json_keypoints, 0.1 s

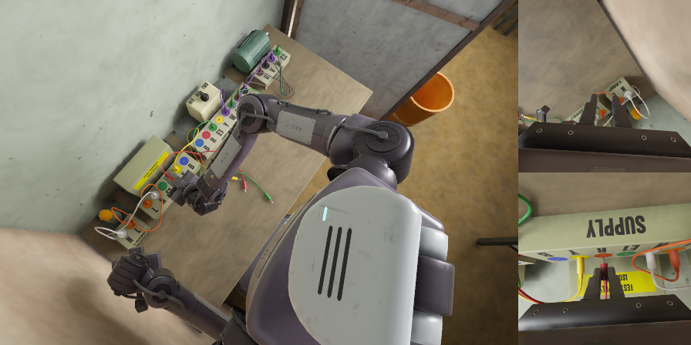R 538 19 905, 86 0 -51, 0 100 -1, 12. L 386 250 1050, 21 0 -98, 68 71 15, 24. Base. Camera 173 60 1939, 11 -23 -97, -80 -59 5
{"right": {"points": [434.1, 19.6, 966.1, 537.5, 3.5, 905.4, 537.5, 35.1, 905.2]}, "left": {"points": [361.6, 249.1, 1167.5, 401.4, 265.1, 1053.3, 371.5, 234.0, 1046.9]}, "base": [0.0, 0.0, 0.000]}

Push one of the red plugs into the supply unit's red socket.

{"right": {"points": [433.7, 19.2, 958.7, 537.1, 9.0, 897.9, 537.1, 29.0, 897.8]}, "left": {"points": [361.9, 249.2, 1167.3, 401.7, 265.3, 1053.1, 371.8, 234.1, 1046.7]}, "base": [0.0, -0.2, 0.000]}
